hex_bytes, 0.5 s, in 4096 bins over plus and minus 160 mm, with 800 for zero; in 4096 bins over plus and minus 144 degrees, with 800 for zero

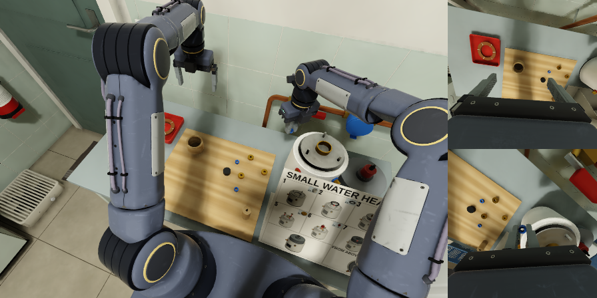R 233 593 488, 0 100 0, 94 0 33, 16. L -91 499 607, 0 100 0, 96 0 -27, 110. Base. Head 20 56. Camera 810, 0 83 56, 100 0 0

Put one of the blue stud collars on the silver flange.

660C4A4F5800800800F087FF8047FE800800800000800800800800800
